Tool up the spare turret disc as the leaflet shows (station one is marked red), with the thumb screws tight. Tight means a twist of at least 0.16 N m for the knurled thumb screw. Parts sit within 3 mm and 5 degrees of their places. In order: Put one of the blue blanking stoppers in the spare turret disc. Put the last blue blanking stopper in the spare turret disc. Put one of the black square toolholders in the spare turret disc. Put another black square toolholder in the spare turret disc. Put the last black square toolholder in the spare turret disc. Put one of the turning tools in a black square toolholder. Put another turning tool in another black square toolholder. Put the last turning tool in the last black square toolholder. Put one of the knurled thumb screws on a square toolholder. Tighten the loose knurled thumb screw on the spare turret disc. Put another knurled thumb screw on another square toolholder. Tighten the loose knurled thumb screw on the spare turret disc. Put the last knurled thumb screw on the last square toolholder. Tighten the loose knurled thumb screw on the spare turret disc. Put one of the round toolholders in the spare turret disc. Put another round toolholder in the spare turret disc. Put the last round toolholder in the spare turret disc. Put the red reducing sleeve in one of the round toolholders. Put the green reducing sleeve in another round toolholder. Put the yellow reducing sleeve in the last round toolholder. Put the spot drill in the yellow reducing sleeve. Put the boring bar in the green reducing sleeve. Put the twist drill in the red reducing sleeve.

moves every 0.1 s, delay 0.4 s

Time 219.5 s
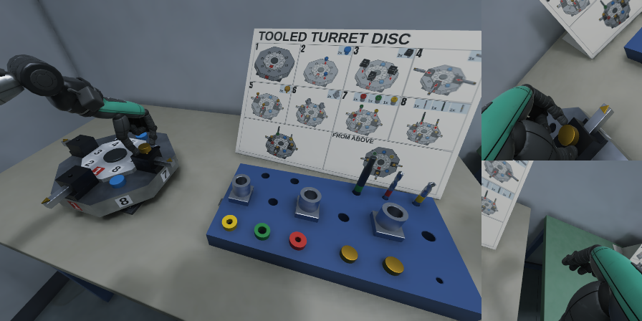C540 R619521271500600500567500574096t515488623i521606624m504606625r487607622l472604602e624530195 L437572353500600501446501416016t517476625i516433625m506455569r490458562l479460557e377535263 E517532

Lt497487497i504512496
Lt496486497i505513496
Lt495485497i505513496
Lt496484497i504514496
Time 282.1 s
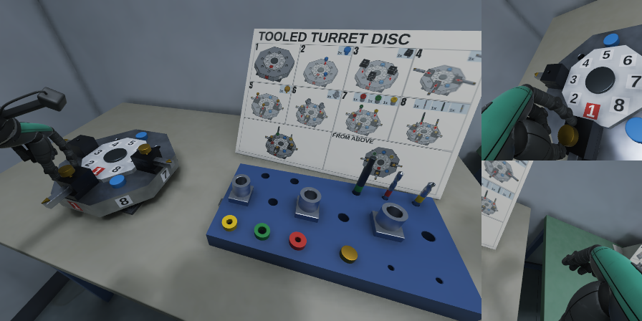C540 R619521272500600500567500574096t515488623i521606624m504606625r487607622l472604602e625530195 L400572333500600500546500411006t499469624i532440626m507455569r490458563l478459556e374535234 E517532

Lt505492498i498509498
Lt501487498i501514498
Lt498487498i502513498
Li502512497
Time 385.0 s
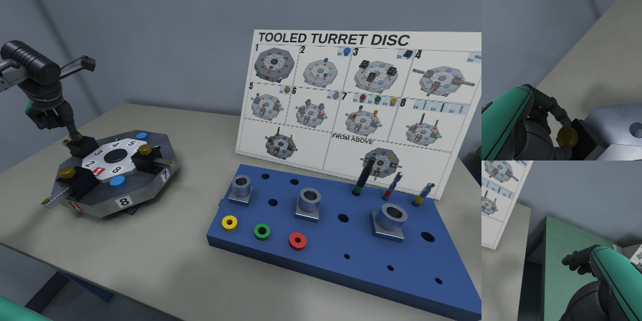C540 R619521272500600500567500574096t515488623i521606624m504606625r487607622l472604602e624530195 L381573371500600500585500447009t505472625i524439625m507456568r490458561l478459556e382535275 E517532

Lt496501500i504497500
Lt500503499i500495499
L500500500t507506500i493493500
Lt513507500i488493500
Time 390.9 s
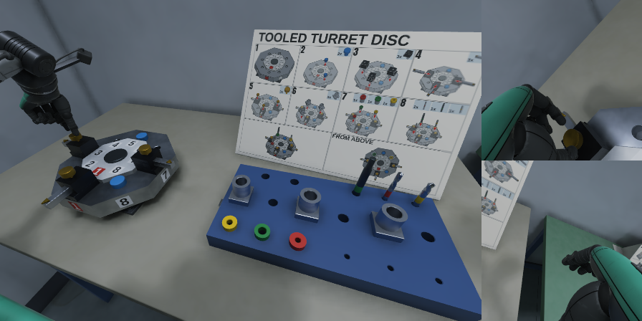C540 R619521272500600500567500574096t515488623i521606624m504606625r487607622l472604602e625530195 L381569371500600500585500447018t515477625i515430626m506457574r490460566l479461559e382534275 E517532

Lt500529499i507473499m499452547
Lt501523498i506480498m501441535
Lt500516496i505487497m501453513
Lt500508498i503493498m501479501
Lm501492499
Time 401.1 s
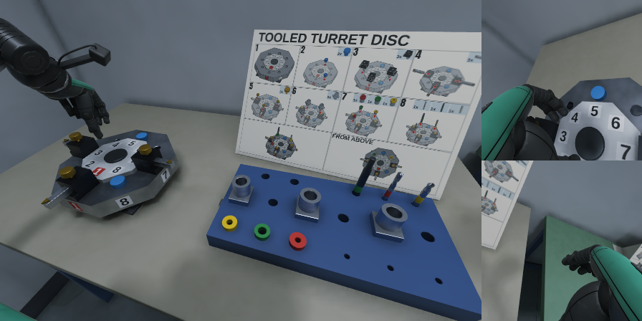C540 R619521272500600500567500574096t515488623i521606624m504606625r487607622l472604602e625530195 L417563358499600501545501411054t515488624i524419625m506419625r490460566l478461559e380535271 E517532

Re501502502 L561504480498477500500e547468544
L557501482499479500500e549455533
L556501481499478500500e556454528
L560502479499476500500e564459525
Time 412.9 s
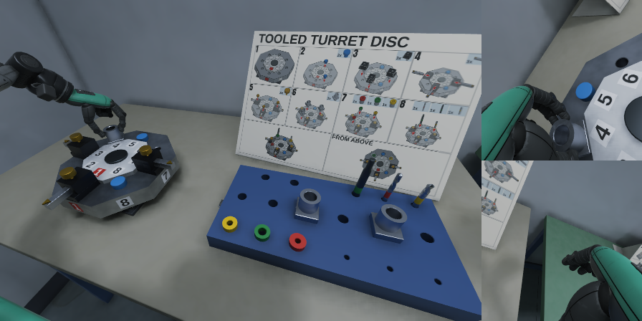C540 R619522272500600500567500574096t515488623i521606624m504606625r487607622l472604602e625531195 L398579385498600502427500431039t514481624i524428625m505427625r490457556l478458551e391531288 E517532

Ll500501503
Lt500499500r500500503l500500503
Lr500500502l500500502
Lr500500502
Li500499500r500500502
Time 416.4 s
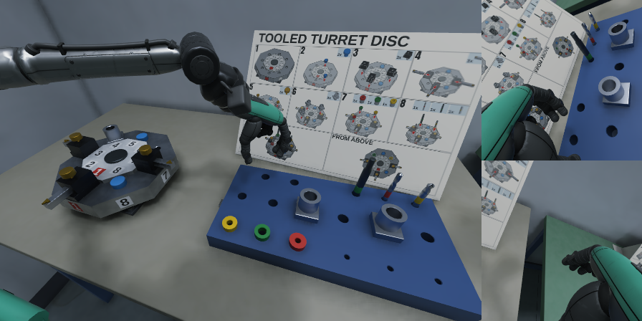C540 R619521272500600500567500574096t515488623i521606624m504606625r487607622l472604602e625531195 L516568332499600500407499462054t515487624i524419625m506419625r490460566l478461560e413515302 E517532

L564500472500505499500e560495507
L564501473500505499500e561499503
L559507474500505499500e557502499
L550515478500505499500e548506497
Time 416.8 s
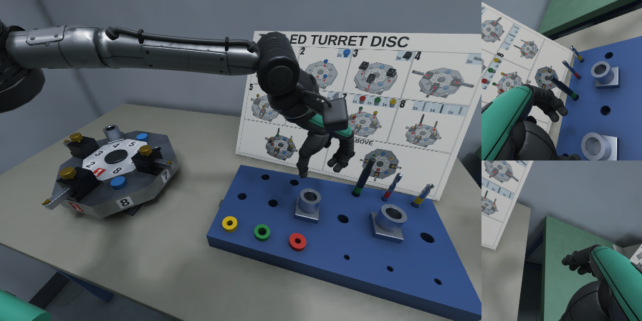C540 R619522272500600500567500574096t515488623i521606624m504606625r487607622l472604602e625531195 L542569320499600499405499470054t515487624i524419625m506419625r490460566l478461560e436510309 E517532

L532522486
L514525495
L503517500
L500506501
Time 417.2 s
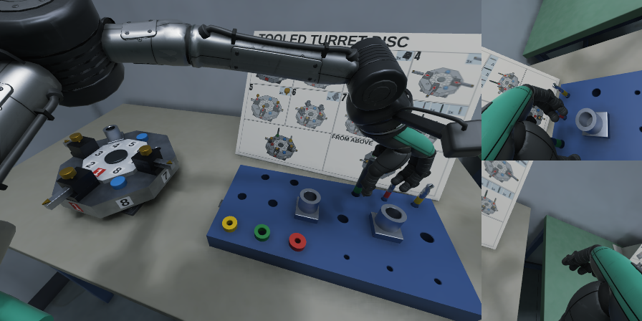C540 R619522272500600500567500574096t515488623i521606624m504606625r487607622l472604602e624531195 L566572310499600499403498477054t515487624i524419625m506419625r490460566l478461560e459511309 E517532

hold
hold
hold
L499508502
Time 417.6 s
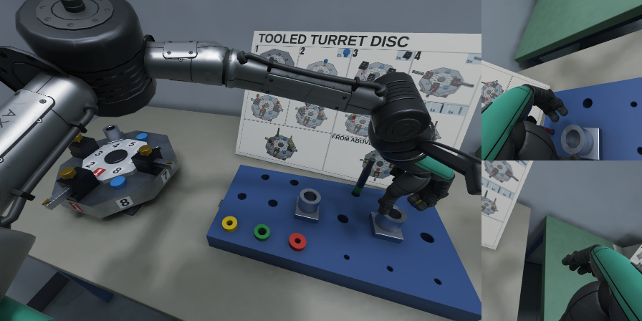C540 R619522272500600500567500574096t515488623i521606624m504606625r487607622l472604602e625531195 L570579308499600499402499478054t515487624i524419625m506419625r490460566l478461560e464513309 E517532

L499516502501500499500
L499520501
L500517500
L500511500
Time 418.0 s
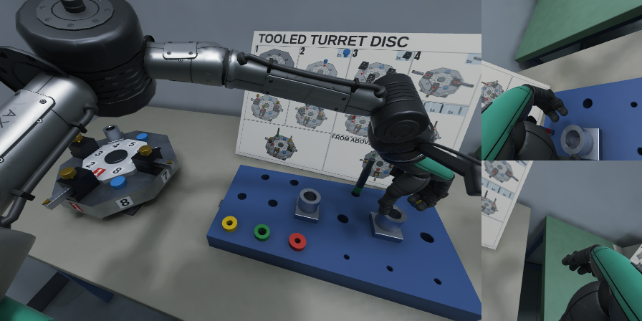C540 R619522272500600500567500574096t515488623i521606624m504606625r487607622l472604602e624531195 L570579308500600499402499478054t515487624i524419625m506419625r490460566l478461560e464514309 E517532

hold
hold
hold
Lt500494500i500505500m500505500
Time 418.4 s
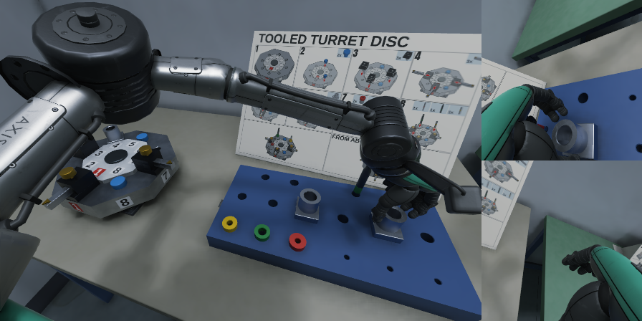C540 R619522272500600500567500574096t515488623i521606624m504606625r487607622l472604602e624531195 L570587309500600500402500478054t515487624i524419625m506419625r490460566l478461560e464517310 E517532

hold
Lt500494500i500505500m500505500
Lt500496500i500504500m500505500
Lt500496500i500504500m500505500
Lt500501500i500504500m500505500
Lt500502500i500504501m500505500
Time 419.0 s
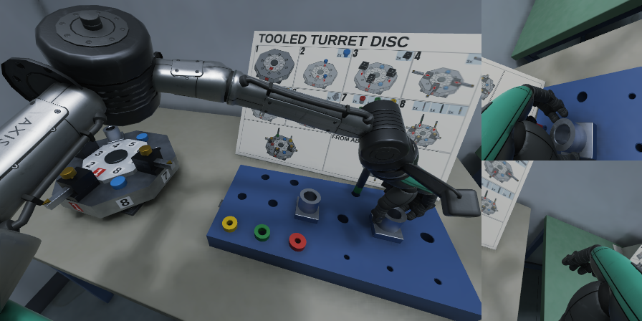C540 R619522272500600500567500574096t515488623i521606624m504606625r487607622l472604602e624531195 L570587309500600500402500478045t515483624i524423625m506423625r490460566l478461560e464517310 E517532

Li500504501m500505500
Li500505500m500499500
hold
Lt501486498i499507498m500507498r500500499l501500499
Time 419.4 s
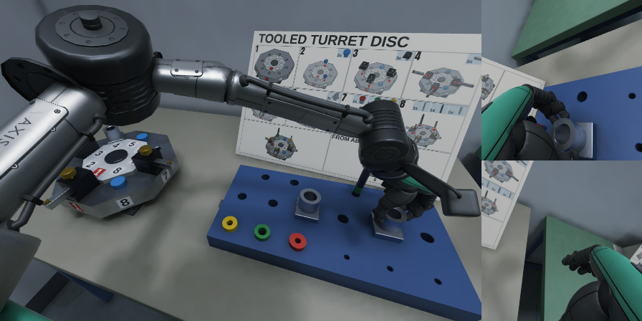C540 R619522272500600500567500574096t515488623i521606624m504606625r487607622l472604602e625531195 L570587309500600500402500478039t515482625i524428625m506428625r490460566l478461560e464517310 E517532

Lt502473494i498513497m500514496r500500497l501500497
Lt502477495i498512497m500512496
Lt502477494r500500497l501500497
L499496500t502475493i498513496m500512495r500500497l501499497
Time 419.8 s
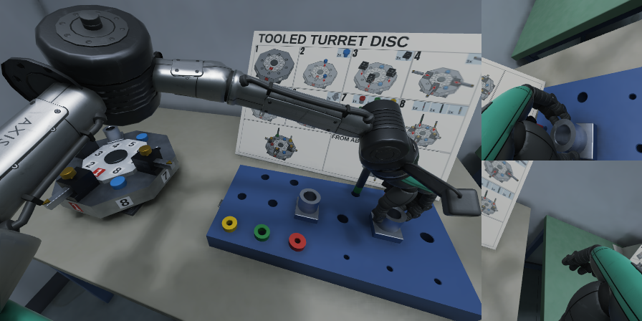C540 R619522272500600500567500574096t515488623i521606624m504606625r487607622l472604602e624531195 L570587309500600500402500478037t515482624i524431626m506430625r490460566l478461560e464517310 E517532

L499489500i498514496e499493499
L500481500t502473492i498515495m500513495r500500497l500500498e499490497
L500473499t502469491i498517495m499515494r500499497l500500498
L500470499t503466489i497518495m499516494l500500498
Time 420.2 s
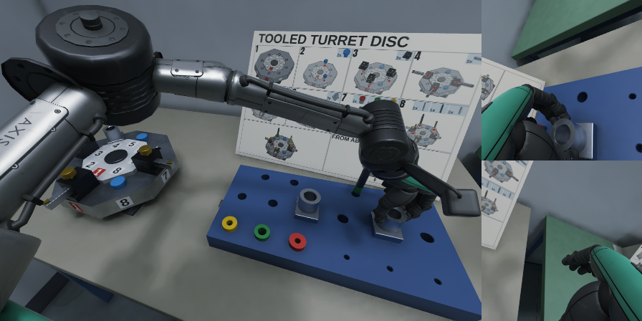C540 R619522272500600500567500574096t515488623i521606624m504606625r487607622l472604602e624531195 L570586309500600500402500478034t515480624i524431626m506431625r490460562l479461556e464517310 E517532

L500466499i497518494r500499497l500499498
L497463501
L492457504r500499498l500499499e488484496
L482461508500494500500
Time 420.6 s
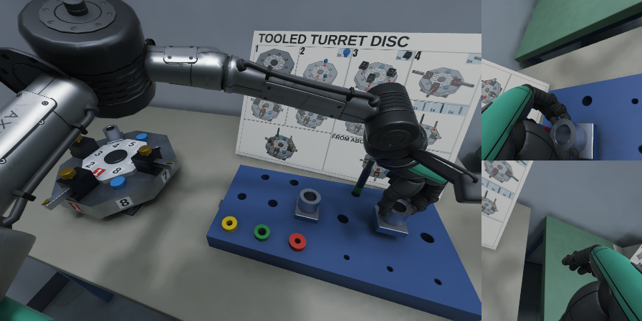C540 R619522272500600500567500574096t515488623i521606624m504606625r487607622l472604602e624531195 L570578309500600500402500478034t515480624i524432625m506431625r490459559l479460553e463513309 E517532

L470472513500484500500
L456485520500475500500
L444492527500470500500e456480491
L437495531500468501500e453482488
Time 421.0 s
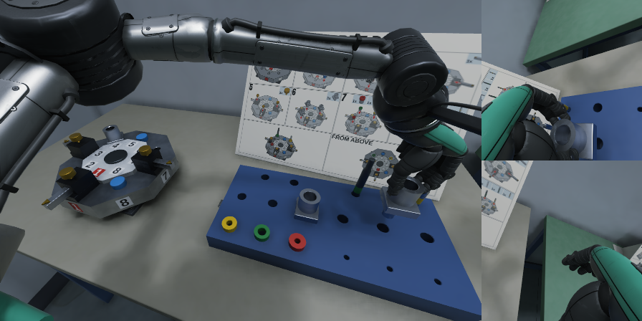C540 R619522272500600500567500574096t515488623i521606624m504606625r487607622l472604602e624531195 L567563310501600500403501476034t515480624i524432625m506431625r490458556l478459551e458507307 E517532

L434495532500468501500e453487487
L434495532500467501500e455491486
L434494531500467500500e458495486
L434495531500467501500e462498486
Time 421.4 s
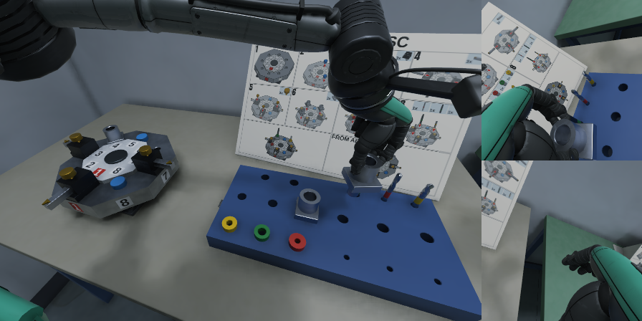C540 R619522272500600500567500574096t515488623i521606624m504606625r487607622l472604602e624531195 L546560320501600500419501441034t515480624i524432625m506431625r490458556l478459551e441499304 E517532

L434495532500467501500e465501486
L434495532500467501500e469503486
L434495532500467501500e471505487
L434494532500467501500e472514492
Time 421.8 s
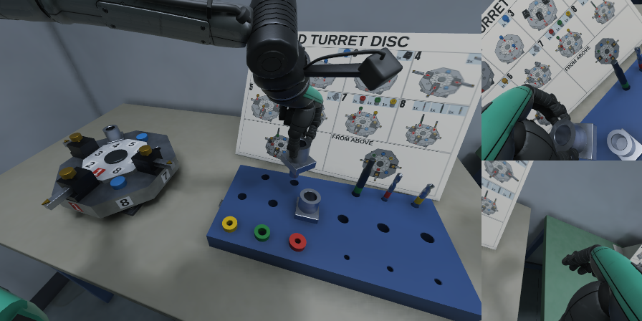C540 R619522272500600500567500574096t515488623i521606624m504606625r487607622l472604602e624531195 L520559333501600500454501411034t515480624i524432625m506431625r490458556l478459551e423498299 E517532

L433494532500467501500
L433495532500467501500
L434495532500467502500e482516496
L434495532500467502500e487515498
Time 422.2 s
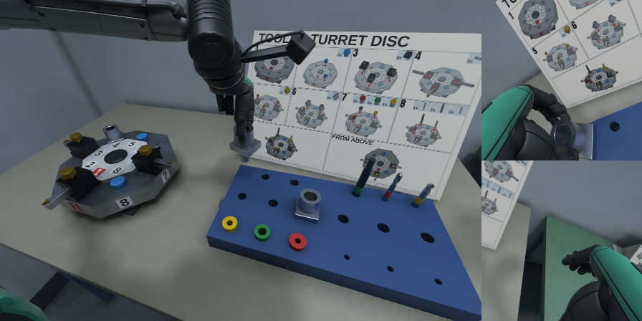C540 R619522272500600500567500574096t515488623i521606624m504606625r487607622l472604602e624531195 L493557345502600500498500400034t515480624i524432625m506431625r490458556l478459551e411501294 E517532

L434495532500467501500e491510498
L435494531500467501500e496504499
L437494530500467501500e501501502
L445501526500471501500e504502505
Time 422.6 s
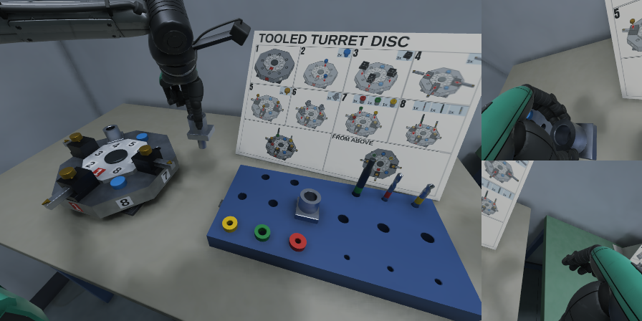C540 R619522272500600500567500574096t515488623i521606624m504606625r487607622l472604602e625531195 L467556358501600500542499409034t515480624i524432625m506431625r490458556l478459551e403508292 E517532

L457510521500477501500e504505506
L472520514500486501500e502507505
L485526508e499512505
L494522503e497514504
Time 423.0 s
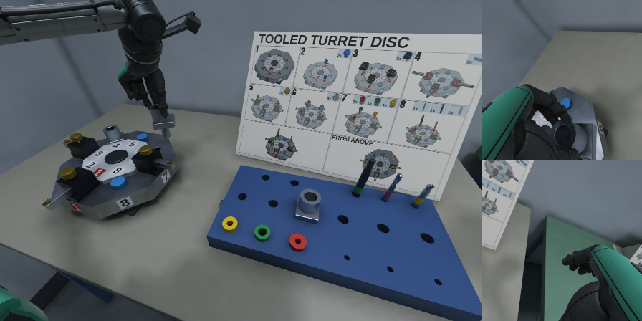C540 R619522272500600500567500574096t515488623i521606624m504606625r487607622l472604602e625531195 L442556370502600500577499436034t515480624i524432625m506431625r490458556l478459551e402510292 E517532

L499510500e498510503
hold
hold
hold
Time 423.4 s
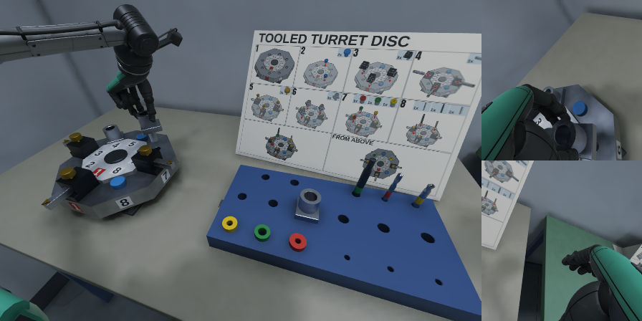C540 R619522272500600500567500574096t515488623i521606624m504606625r487607622l472604602e625531195 L434565374501600500584499446034t515480624i524432625m506431625r490458556l478459551e401514294 E517532

hold
hold
L500499499501499500500
L500501498
L500503498502498500500
